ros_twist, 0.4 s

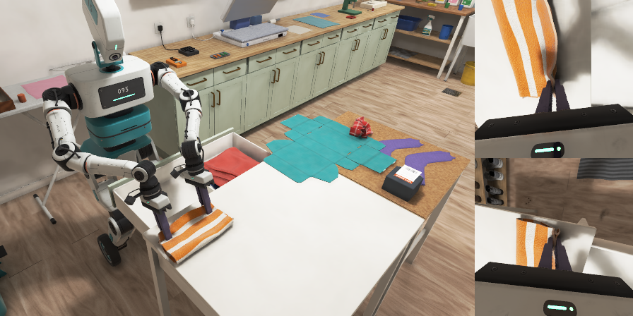R 687 -169 169, 35 1 -94, -94 -3 -35, 7. L 682 21 168, 35 0 -94, -94 -3 -35, 9. Base. Camera 1423 -549 1099, -58 56 -59, 68 73 3

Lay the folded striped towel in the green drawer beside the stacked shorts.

right_twist: {linear: {x: 0.002, y: -0.002, z: 0.022}, angular: {x: 0.00, y: -0.01, z: -0.01}}
right_gripper: {position: 0.005}
left_twist: {linear: {x: 0.001, y: 0.000, z: 0.022}, angular: {x: 0.01, y: -0.01, z: 0.01}}
left_gripper: {position: 0.004}
cmd_vel: {linear: {x: 0.000, y: 0.000}, angular: {z: 0.000}}
